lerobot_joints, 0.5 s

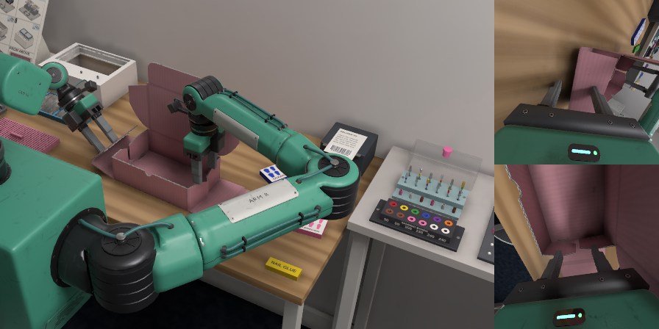R joints 91 34 -88 107 92 -93 -17, 543 -111 78, 0 -1 -100, 100 0 0, 57. L joints 76 60 -83 106 120 -58 31, 553 192 43, -2 -72 -69, -2 -69 72, 59. Torso joints 498. Base. Camera -449 -711 993, 71 35 -61, 47 -88 4
{"right_j1.pos": 91.5, "right_j2.pos": 34.3, "right_j3.pos": -87.5, "right_j4.pos": 107.0, "right_j5.pos": 91.8, "right_j6.pos": -93.0, "right_j7.pos": -17.3, "right_grip.pos": 52, "left_j1.pos": 76.3, "left_j2.pos": 60.2, "left_j3.pos": -82.8, "left_j4.pos": 105.5, "left_j5.pos": 120.2, "left_j6.pos": -58.2, "left_j7.pos": 31.5, "left_grip.pos": 54, "t1.pos": 498.5, "forward.pos": 0.0, "left.pos": 0.0, "turn_left.pos": 0.0}

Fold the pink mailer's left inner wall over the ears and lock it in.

{"right_j1.pos": 90.7, "right_j2.pos": 34.3, "right_j3.pos": -88.0, "right_j4.pos": 106.9, "right_j5.pos": 91.3, "right_j6.pos": -92.5, "right_j7.pos": -17.5, "right_grip.pos": 52, "left_j1.pos": 78.4, "left_j2.pos": 56.7, "left_j3.pos": -83.2, "left_j4.pos": 106.9, "left_j5.pos": 119.4, "left_j6.pos": -56.0, "left_j7.pos": 36.6, "left_grip.pos": 54, "t1.pos": 497.8, "forward.pos": 0.0, "left.pos": -0.1, "turn_left.pos": 0.0}
